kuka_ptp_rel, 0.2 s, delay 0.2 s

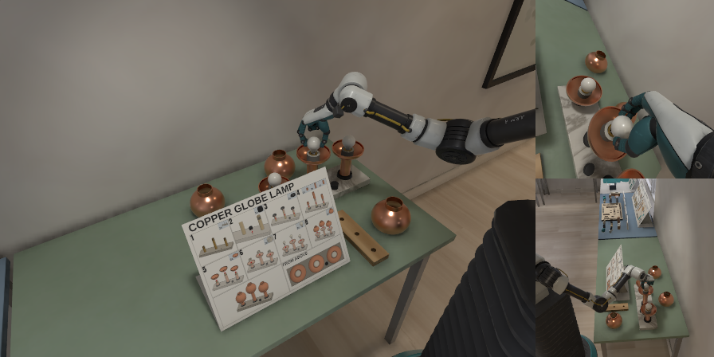R joints 27 35 84 30 -75 5, 548 -475 233, 0 0 -100, 99 -15 0, 37, tips 15 19 124, 25 70 125, 6 71 125, -10 42 57, -21 41 52. Torso joints 454. Base. Camera 467 458 857, 19 -75 -64, -98 -21 -5

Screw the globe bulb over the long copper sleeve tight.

PTP_REL {A1 5.40, A2 -6.29, A3 -8.24, A4 -17.29, A5 -6.66, A6 20.40}
GRIP(22.0)
